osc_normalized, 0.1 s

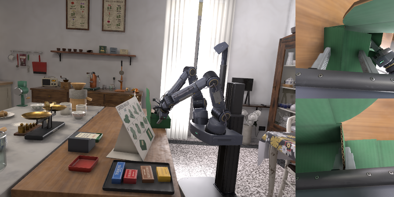R 535 -109 21, 60 0 -80, 0 -100 0, 2. L 522 108 76, 18 -68 -71, -2 -73 68, 64. Base. Camera 866 1660 463, -16 -98 -15, -99 15 6

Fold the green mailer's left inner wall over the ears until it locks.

[0.000, 0.000, 0.000, 0.000, 0.000, 0.000, 1.00, -0.003, -0.025, -0.040, 0.202, -0.004, 0.000, -0.16, 0.000, 0.000, 0.000]
